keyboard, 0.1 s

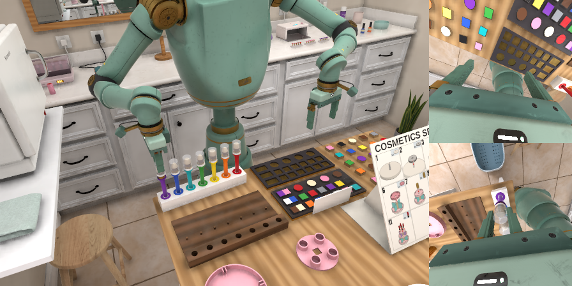R -201 544 714, 0 100 0, -40 -1 92, 27. L 351 542 930, -1 100 0, -83 0 -56, 110. Base. Camera 713, -3 55 83, 100 6 0

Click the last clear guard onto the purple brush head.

R> f5 x27
